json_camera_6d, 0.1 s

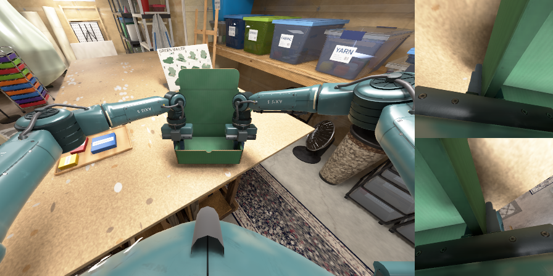R 123 62 564, 0 89 45, 100 0 0, 9. L -112 61 566, 0 90 44, 100 0 0, 9. Base. Head 0 43. Camera 472, 0 -73 -68
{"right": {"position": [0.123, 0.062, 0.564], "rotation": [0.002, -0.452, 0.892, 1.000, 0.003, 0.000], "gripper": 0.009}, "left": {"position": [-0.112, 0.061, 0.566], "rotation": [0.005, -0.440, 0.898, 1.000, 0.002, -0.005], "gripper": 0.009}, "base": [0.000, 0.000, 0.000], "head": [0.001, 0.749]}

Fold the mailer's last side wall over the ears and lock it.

{"right": {"position": [0.125, 0.073, 0.578], "rotation": [0.004, -0.454, 0.891, 1.000, 0.006, -0.002], "gripper": 0.000}, "left": {"position": [-0.110, 0.071, 0.580], "rotation": [0.007, -0.442, 0.897, 1.000, 0.005, -0.006], "gripper": 0.000}, "base": [0.000, 0.000, 0.000], "head": [0.001, 0.748]}
